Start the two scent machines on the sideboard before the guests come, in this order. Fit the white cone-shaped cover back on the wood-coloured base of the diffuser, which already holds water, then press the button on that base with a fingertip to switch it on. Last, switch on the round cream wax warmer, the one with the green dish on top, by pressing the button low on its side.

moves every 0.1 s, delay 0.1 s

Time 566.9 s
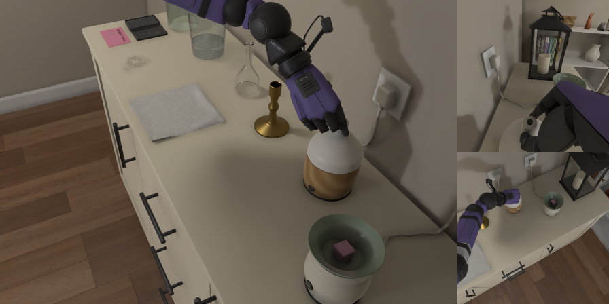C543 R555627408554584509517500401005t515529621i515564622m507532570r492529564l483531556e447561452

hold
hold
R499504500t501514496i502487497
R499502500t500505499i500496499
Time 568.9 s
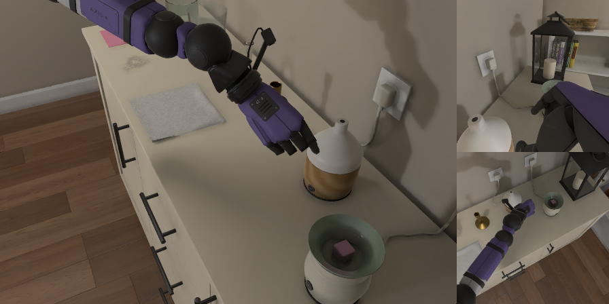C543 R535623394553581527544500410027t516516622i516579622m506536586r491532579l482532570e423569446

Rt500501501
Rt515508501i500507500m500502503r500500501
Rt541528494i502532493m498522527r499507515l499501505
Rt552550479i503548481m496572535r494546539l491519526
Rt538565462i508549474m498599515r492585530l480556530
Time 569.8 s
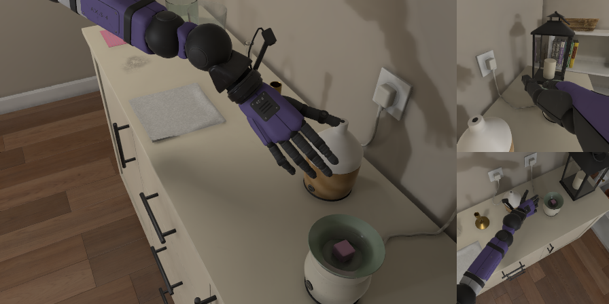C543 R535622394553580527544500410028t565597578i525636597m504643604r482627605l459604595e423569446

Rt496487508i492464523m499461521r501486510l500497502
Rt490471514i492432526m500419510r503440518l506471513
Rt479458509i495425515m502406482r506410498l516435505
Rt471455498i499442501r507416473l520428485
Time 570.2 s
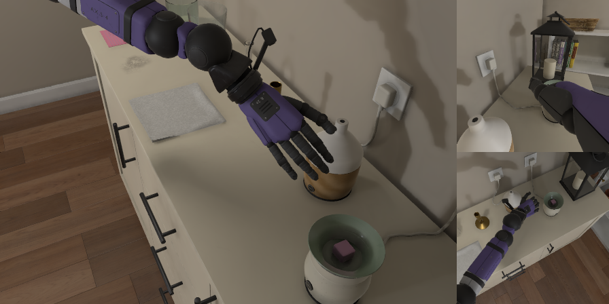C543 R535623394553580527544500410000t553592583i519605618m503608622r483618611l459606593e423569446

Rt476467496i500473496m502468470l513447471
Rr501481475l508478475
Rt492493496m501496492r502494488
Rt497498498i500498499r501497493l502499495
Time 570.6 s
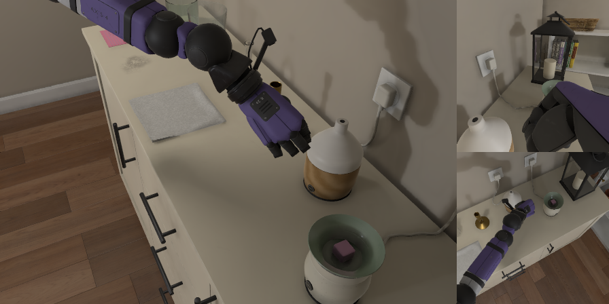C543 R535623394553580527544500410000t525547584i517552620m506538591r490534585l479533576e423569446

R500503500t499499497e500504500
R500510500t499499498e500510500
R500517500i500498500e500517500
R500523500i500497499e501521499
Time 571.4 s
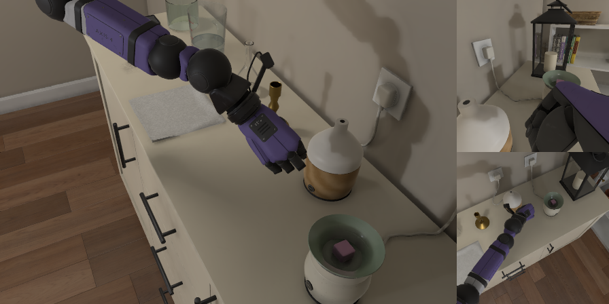C543 R535635394553580527544500410000t522545580i518548619m506537587r491531578l480532571e423579446

R500523500e500522500
R500522500e500522500
R500521500e500522500
R500522500e500522500
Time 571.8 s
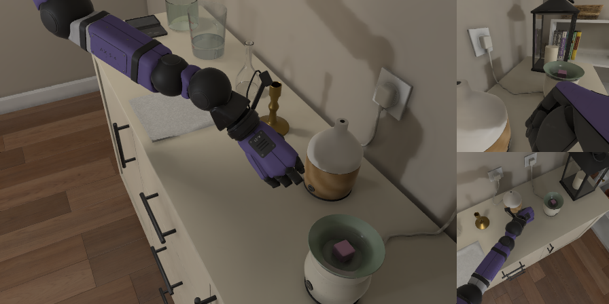C543 R535644394553580527544500410000t522545580i518550619m506537587r491531578l480532571e423588446

R500522500e500522500
R500520500e500522500
R500518500e499522500
R499514500e499521501
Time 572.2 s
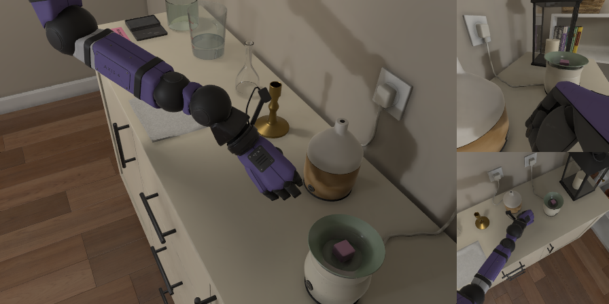C543 R535653394553580527544500410000t522545580i518550619m506537587r491531578l480532571e423597446

R500507500
hold
hold
hold
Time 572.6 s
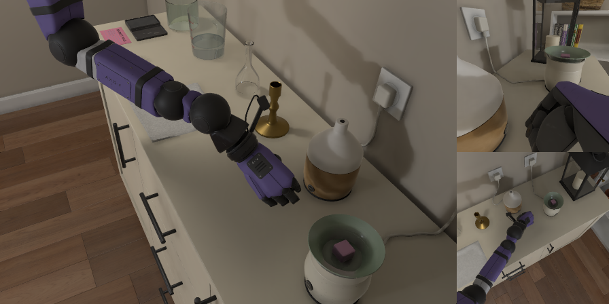C543 R535656394553580527544500410000t522545580i518550619m506537587r491531578l480532571e423603446

hold
R504510503500495499500
R509519506501491498500
R514518509501491498500
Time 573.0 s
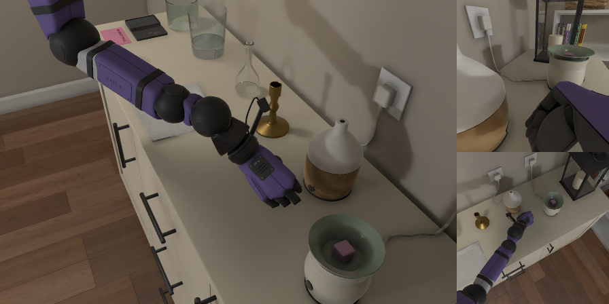C543 R536659395552580529548500412000t522545580i518550619m506537587r491531578l480532571e424602445

R516510512501493499500
R513505511500495499500
R509502507
R505500504500500500500
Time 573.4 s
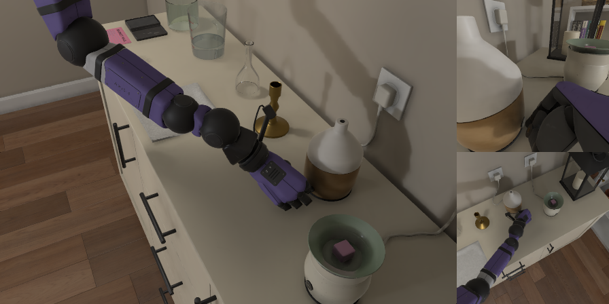C543 R541663399551579534556500417000t522545580i518550619m506537587r491531578l480532571e429600442

R504499503
hold
R503500502
hold
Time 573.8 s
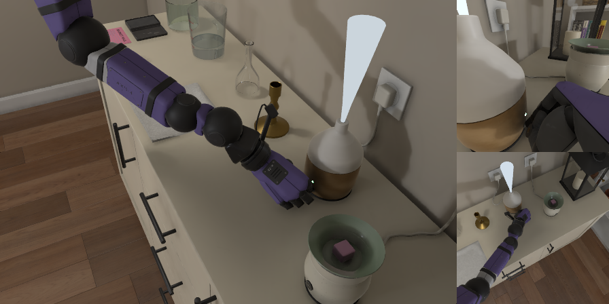C543 R543663400551579534555500417000t522545580i518550619m506537587r491531578l480532571e430600442

hold
R493499495
R483498487
R471498476500503500500
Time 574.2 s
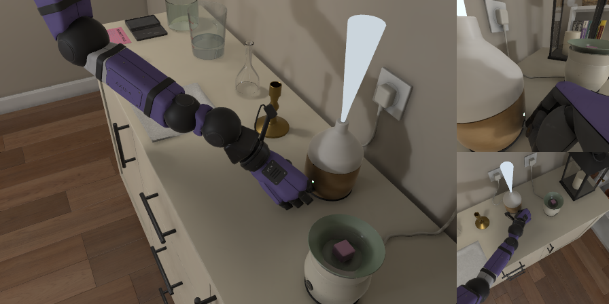C543 R541662399551579534556500417000t522545580i518550619m506537587r491531578l480532571e429600442

R465498469501506500500
R467497461501508499500
R474496452500508499500
R486495445500509499500
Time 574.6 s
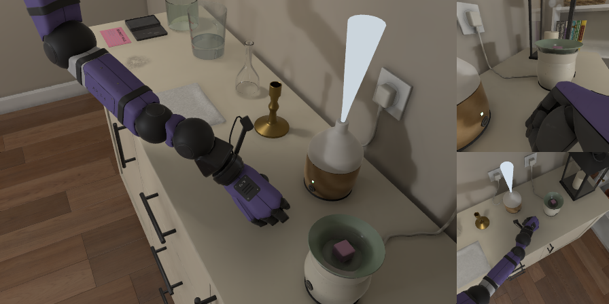C543 R529662388554578531550501413000t522545580i518550619m506537587r491531578l480532571e422602442

R495496443500509499500
R500497443500509499500
R501497443500509499500
R501496445500509500500
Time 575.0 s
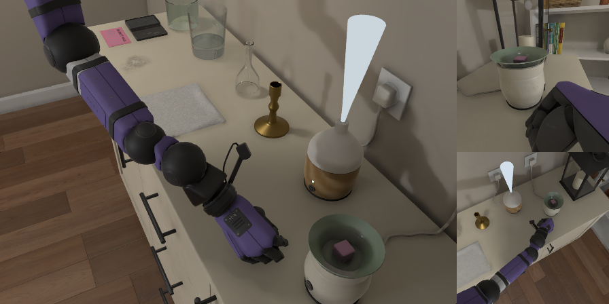C543 R526660362559577524537500407000t522545580i518550619m506537587r491531578l480532571e427598432

R502496449500509500500
R501497457500508500500
R501498467500506500500
R500499481
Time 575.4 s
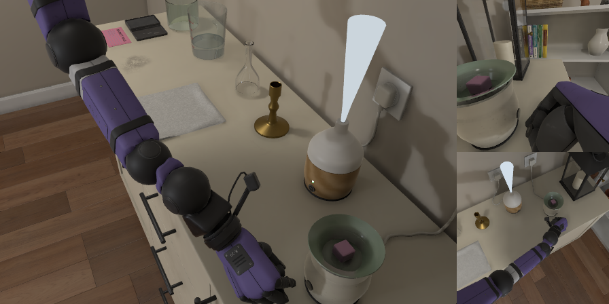C543 R526658342562577517526500404000t522545580i518550619m506537587r491531578l480532571e435590418

R501500494500501500500
hold
hold
R504499503
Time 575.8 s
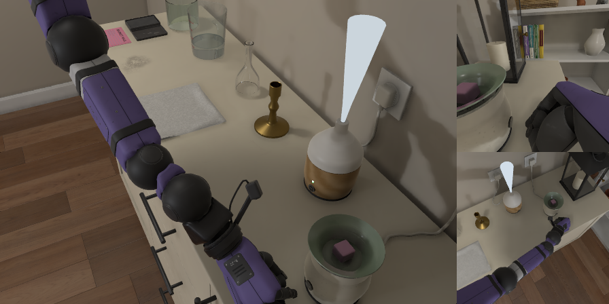C543 R526658339562577516525500403000t522545580i518550619m506537587r491531578l480532571e437587414

R508499505
R511499507
R510499505
R508500504
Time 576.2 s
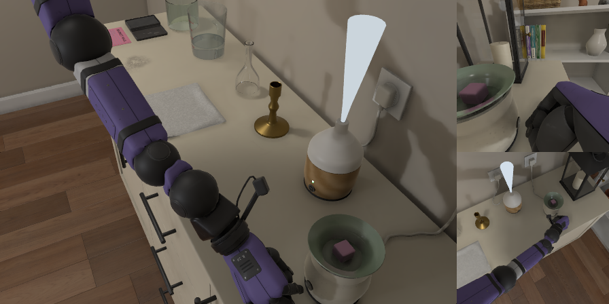C543 R529658340562577516525500403000t522545580i518550619m506537587r491531578l480532571e438587415

R507500504
R506500503
R504500502
R503500501
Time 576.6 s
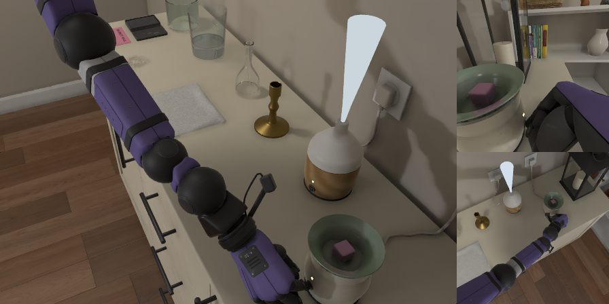C543 R532658342562577516524500403000t522545580i518550619m506537587r491531578l480532571e440586415

hold
hold
R493499497
R483497492
R470491486500500501500
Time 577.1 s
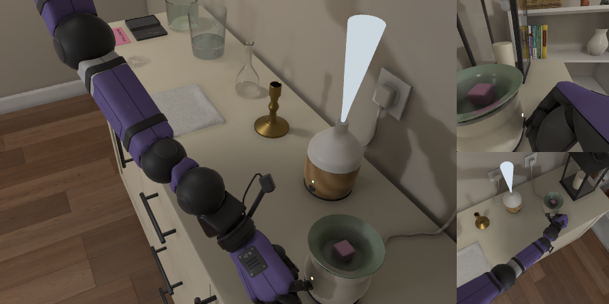C543 R531658341562577516525500403000t522545580i518550619m506537587r491531578l480532571e440587415

R465482483499500503500
R467470484499500504500
R473463486499500505500
R479465489499500504500
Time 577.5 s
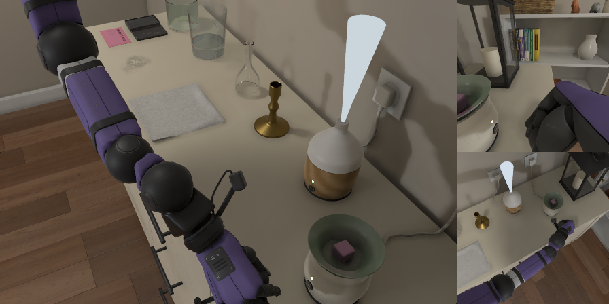C543 R517649335559579515524500403000t522545580i518550619m506537587r491531578l480532571e431591417

R483472491499500503500
R490484495500500502500
hold
hold
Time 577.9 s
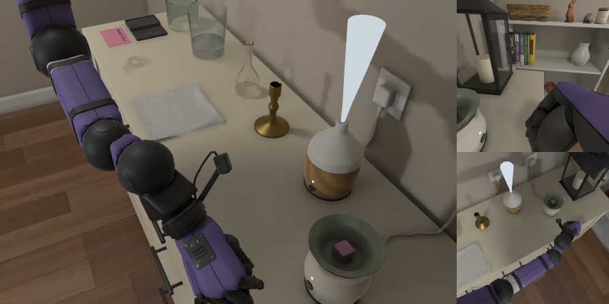C543 R511639332556582514524500403000t522545580i518550619m506537587r491531578l480532571e427593418

hold
hold
Rt499500506i499508502m499501504r500500501
Rt497491526i499526504m498511518r499504514l499501506
Rt495467540i500540503m497538534r497521534l497510522
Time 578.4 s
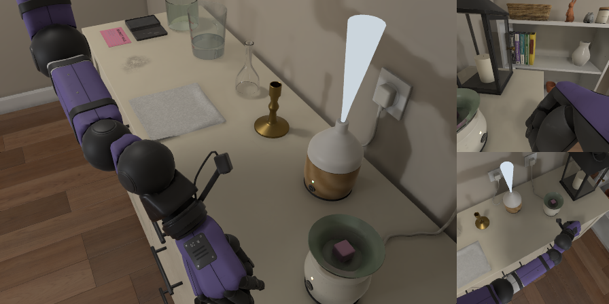C543 R511639332556582514524500403000t521545583i517553620m506537589r491531579l480532571e427593418

Rt494449535i503544498m496560532r496555542l493539534
Rt496455519i505531496m497550520r497569527l492562524
Rt498471504i504517496m502531504r499554509l495558507
Rm502516498r501525498l497532496
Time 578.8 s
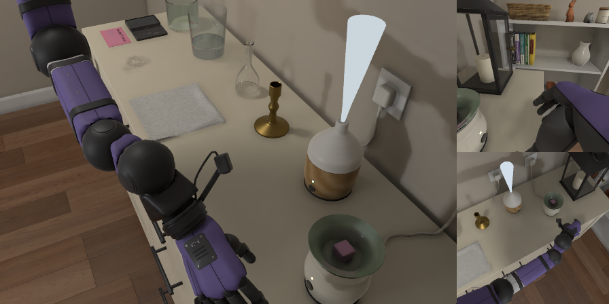C543 R512639332556582514524500403084t515498623i520600620m502593625r487589623l474578606e427593418

Rt500495499m502509498r500509498l500513494
Rr500504499l500505497
Rm500502500l499504498
hold
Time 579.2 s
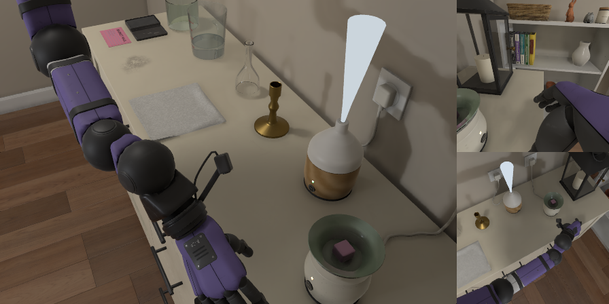C543 R511639332556582514524500403093t515490622i521604619m504604623r487605620l472600599e427593418

hold
hold
hold
hold
